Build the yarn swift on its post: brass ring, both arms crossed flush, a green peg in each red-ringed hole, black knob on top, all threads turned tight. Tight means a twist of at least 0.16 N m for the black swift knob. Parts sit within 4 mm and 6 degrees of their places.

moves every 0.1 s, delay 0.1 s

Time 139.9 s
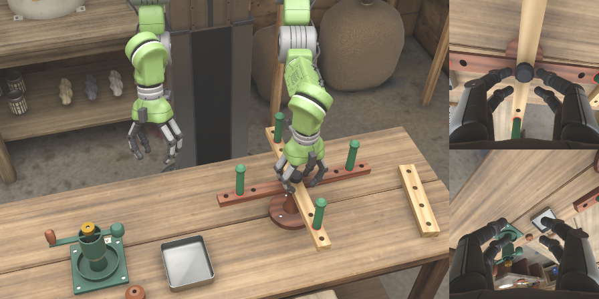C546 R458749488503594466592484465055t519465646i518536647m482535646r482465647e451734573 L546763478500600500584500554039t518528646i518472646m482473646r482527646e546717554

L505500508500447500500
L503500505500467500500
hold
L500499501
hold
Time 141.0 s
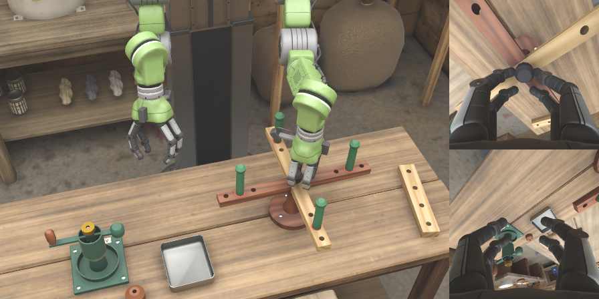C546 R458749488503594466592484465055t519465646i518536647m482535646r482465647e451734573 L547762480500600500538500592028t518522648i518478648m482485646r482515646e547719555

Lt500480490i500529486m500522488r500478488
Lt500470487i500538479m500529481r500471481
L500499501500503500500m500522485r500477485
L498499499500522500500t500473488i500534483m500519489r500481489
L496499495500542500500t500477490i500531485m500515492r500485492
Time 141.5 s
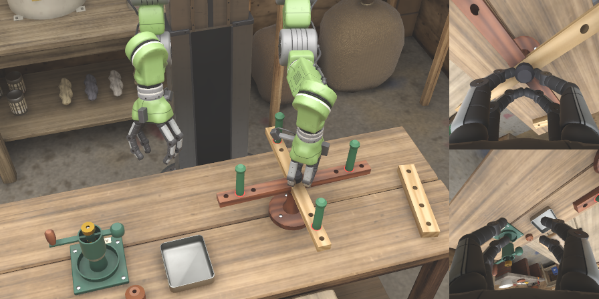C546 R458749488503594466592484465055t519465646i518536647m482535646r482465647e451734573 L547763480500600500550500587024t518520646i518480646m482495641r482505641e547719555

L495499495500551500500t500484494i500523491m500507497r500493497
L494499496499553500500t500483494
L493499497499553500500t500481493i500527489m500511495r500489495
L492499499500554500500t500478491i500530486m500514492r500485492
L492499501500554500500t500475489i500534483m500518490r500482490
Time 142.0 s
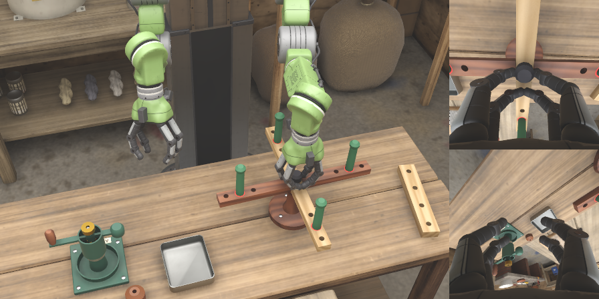C546 R458749488503594466592484465055t519465646i518536647m482535646r482465647e451734573 L543763477500600500600500507025t518521646i518480646m482495642r482506642e545715553

L492499502500553500500t500473488i500537481m500521488r500479488
L493499503500553500500t500472487i500538479m500522487r500478487
L493499505500554500500
L494499506500554500500i500539479
L496499507500553500500
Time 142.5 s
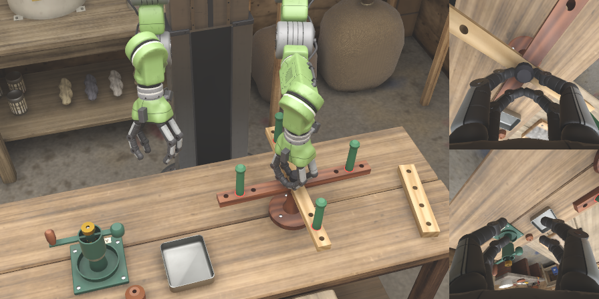C546 R458749488503594466592484465055t519465646i518536647m482535646r482465647e451734573 L540763479500600500560500420024t519519646i518479646m482495641r482505641e544713555

L497499508500553501500
L499499508500552500500
L500499508500547500500
L501499507500541500500
L502499506500535500500
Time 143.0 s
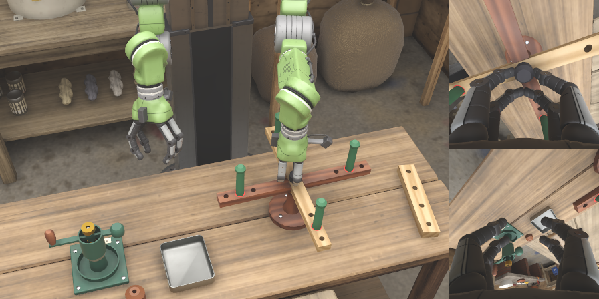C546 R458749488503594466592484465055t519465646i518536647m482535646r482465647e451734573 L539763483500600500475500403024t519519646i518479646m482495641r482505641e544712559

L502499505500530500500
L502499504500526500500
L501499504500523500500
L500499504500520500500
L500499505500516500500
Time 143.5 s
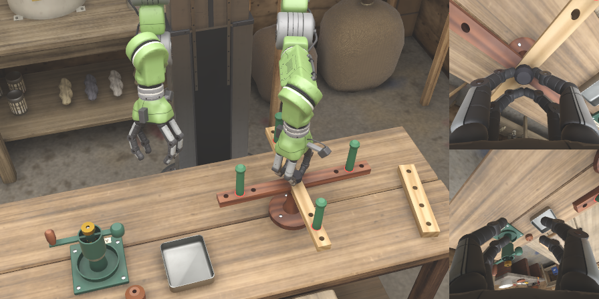C546 R458749488503594466592484465055t519465646i518536647m482535646r482465647e451734573 L540763484500600500434500425023t520519646i518480646m482495641r482505641e544710561

L499499504500510500500
hold
hold
Li501538479
L499499502500501501500t498473487i502538479
L499499503500505501500i502538479
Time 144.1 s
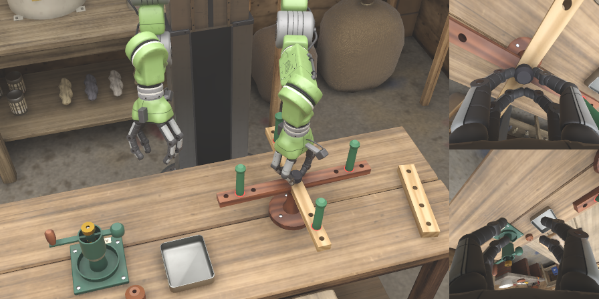C546 R458749488503594466592484465055t519465646i518536647m482535646r482465647e451734573 L540763485500600500428500431023t520519646i518480646m482495641r482505641e544710561

L500499503500510500500i502538479
L500499503500513500500i502538479
L501499503500514500500i502538478
L501499502500510500500i502539479
Li502538479
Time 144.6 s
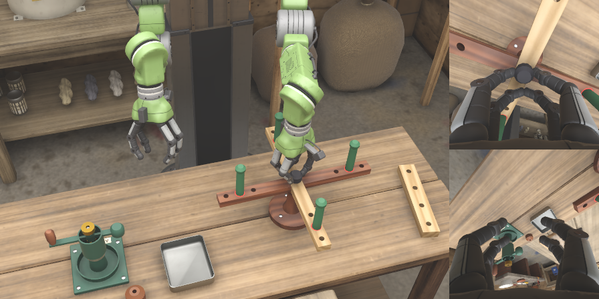C546 R458749488503594466592484465055t519465646i518536647m482535646r482465647e451734573 L541763485500600500416500445023t520519646i518480646m482495641r482505641e545709562

Li502538479
Li503538479
L500499501500502500500i503538479
L500499502500506500500i503538479
L501499502500511500500i503538479
L502499502500515500500i503538479
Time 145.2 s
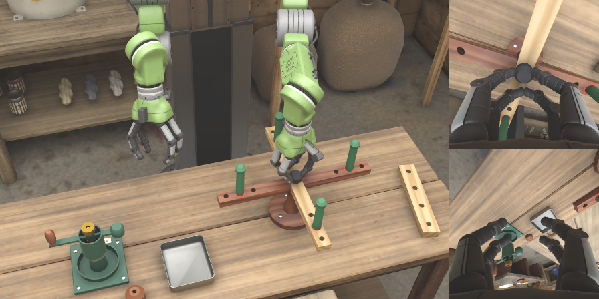C546 R458749488503594466592484465055t519465646i518536647m482535646r482465647e451734573 L541763486500600500413500450023t520519646i518480646m482495641r482505641e545709562

L502499502500516500500i503538479
L501500502499511500500i503538479
Li503539479
Li504539479
Li504539478
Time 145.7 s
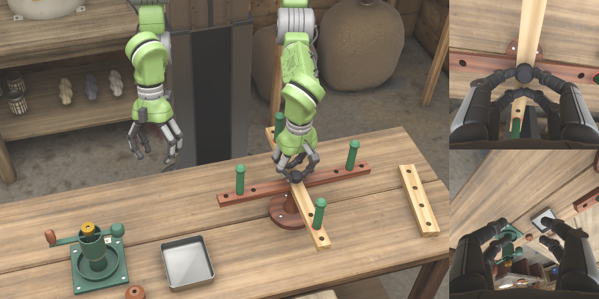C546 R458749488503594466592484465055t519465646i518536647m482535646r482465647e451734573 L542763486500600500406500465024t520519646i518480646m482495641r482505641e545709563

Lt498480492i503531486m500517491r500483491
Lt500493498i501511497m500506498r500494498
L499499503501501500500t501501500i500499500m500499500r500501500
Lt501502500i500499500
Lt500502500i500498500m500499500r500501500
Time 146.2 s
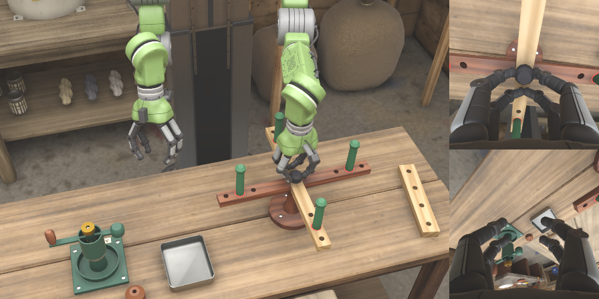C546 R458749488503594466592484465055t519465646i518536647m482535646r482465647e451734573 L542763485500600500406500466027t520521647i518478647m482494642r482507642e545708562

Lt500502500i500499500m500498500r500502500
Lt500505500i500496500m500492501r500508501
Lt499511500i500489499m500481503r500518503
Lt499513500i500485500m500476504r500524504
Lt499509500i500490500m500480503r500520503
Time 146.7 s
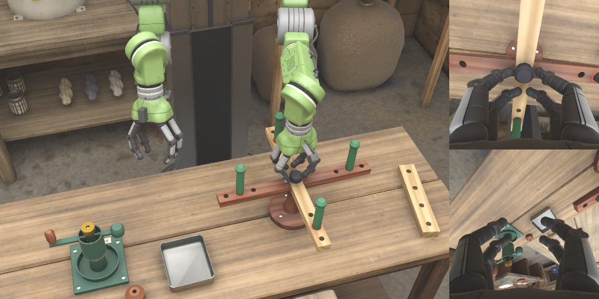C546 R458749488503594466592484465055t519465646i518536647m482535646r482465647e451734573 L542763486500600500406500466042t520529647i518471647m482482644r482518644e545709562

Li500496500m500487502r500513502
hold
Lm500497500
L500496501
L500491501r500501500
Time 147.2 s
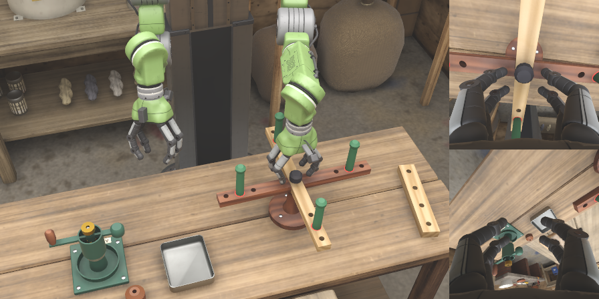C546 R458749488503594466592484465055t519465646i518536647m482535646r482465647e451734573 L542763486500600500406500466055t519535647i518464647m482465647r482534647e545708562

L502482500499499500500
L506474498497498500500
L516466494492497499500
L527462490487494498500
L536462491486492499500
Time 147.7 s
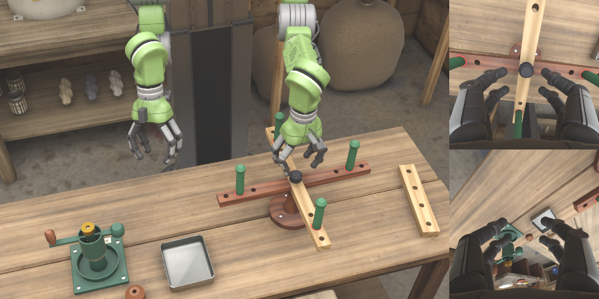C546 R458749488503594466592484465055t519465646i518536647m482535646r482465647e451734573 L546750483501600492407498463055t519535647i518464647m482465647r482535647e547705564

L540465494488491499500
L544467496491490498500
L546470499493489498500
L547473502495489499500
L548476504497489499500
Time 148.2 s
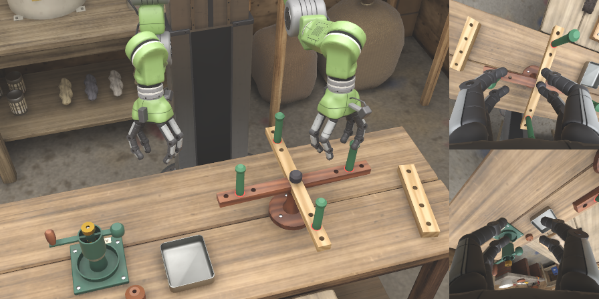C546 R458749488503594466592484465055t519465646i518536647m482535646r482465647e451734573 L570732480506596474415491447055t519535647i518464647m482465647r482535647e554702566

L550479506497488499500
L550483508498488499500
L545488508497490499500
L538492506497491499500
L525496504497494499500
